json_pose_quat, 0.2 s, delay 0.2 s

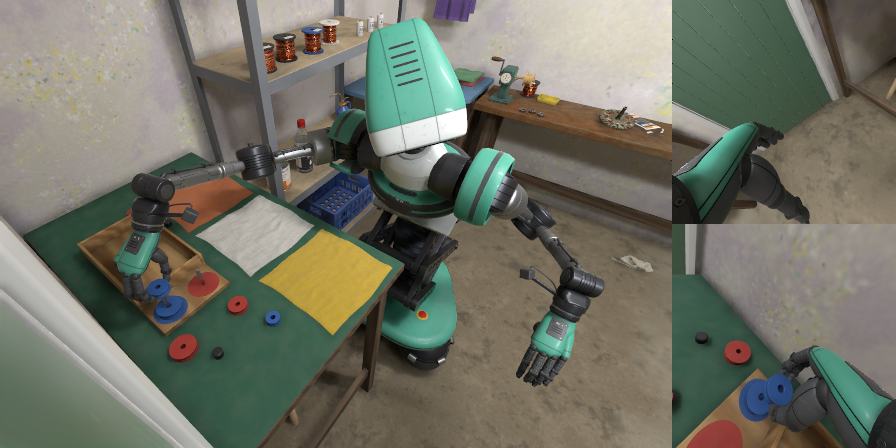R 771 -280 885, 0 0 -100, 97 23 0, 38, tips 15 20 124, 23 74 125, 6 72 125, -10 43 56, -22 42 51. L 311 459 684, 0 0 -100, -100 0 0, 96, tips 15 12 123, 21 -106 124, 4 -106 125, -13 -107 122, -28 -104 102. Base. Camera 895 311 1488, -59 -44 -68, -59 81 -1
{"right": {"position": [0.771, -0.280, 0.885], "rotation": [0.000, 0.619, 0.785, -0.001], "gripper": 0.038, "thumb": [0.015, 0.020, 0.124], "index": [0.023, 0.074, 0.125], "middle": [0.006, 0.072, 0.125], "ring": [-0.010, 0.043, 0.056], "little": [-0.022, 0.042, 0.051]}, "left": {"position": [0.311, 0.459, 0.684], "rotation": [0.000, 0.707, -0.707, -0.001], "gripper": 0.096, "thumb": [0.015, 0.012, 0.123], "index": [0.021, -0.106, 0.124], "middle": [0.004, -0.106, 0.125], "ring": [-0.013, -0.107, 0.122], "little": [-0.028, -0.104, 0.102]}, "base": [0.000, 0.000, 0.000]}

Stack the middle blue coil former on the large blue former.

{"right": {"position": [0.772, -0.280, 0.878], "gripper": 0.022, "thumb": [0.017, 0.036, 0.121], "index": [0.022, 0.064, 0.123], "middle": [0.006, 0.065, 0.123], "ring": [-0.011, 0.042, 0.056]}}
